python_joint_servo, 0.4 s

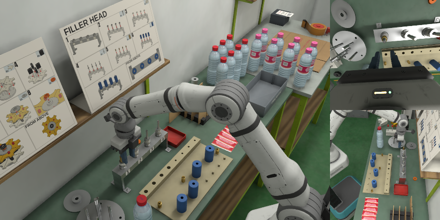R joints 42 34 85 0 61 10, 500 -403 180, 0 0 -100, -79 -61 0, 30. Torso joints 523. Base. Camera 589 449 1084, -21 -75 -63, -96 27 -1
arm.servo_j([0.741, 0.596, 1.489, -0.005, 1.056, 0.175])
arm.gripper.move(0.030)
torso.move(0.523)
base.move(0.000, 0.000, 0.000)

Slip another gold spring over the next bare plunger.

arm.servo_j([0.704, 0.512, 1.837, -0.005, 0.795, 0.214])
